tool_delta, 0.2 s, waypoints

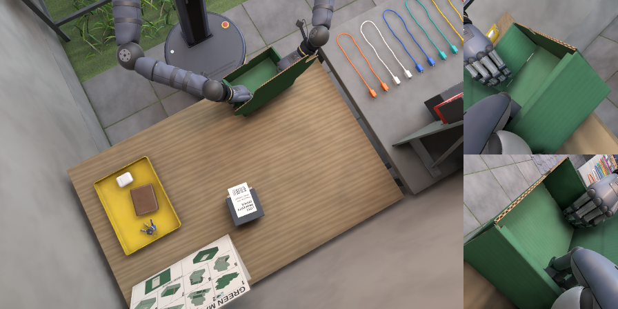R 28 1147 393, 12 96 -27, 81 6 58, 25, tips 14 30 122, 20 70 124, 4 71 124, -12 73 122, -28 75 109. L 219 1158 528, 2 99 -15, 91 5 42, 4, tips 15 -33 125, 19 -52 123, 4 -52 122, -12 -49 120, -27 -53 109. Base. Camera 1174, 0 99 15, 100 0 0

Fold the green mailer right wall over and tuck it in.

R503498511502512499484t504521493i500486497m500495499r500495500l500494500 L502499519499501501496t504465484i500512495m500501499r500501499l500500500 B500500500
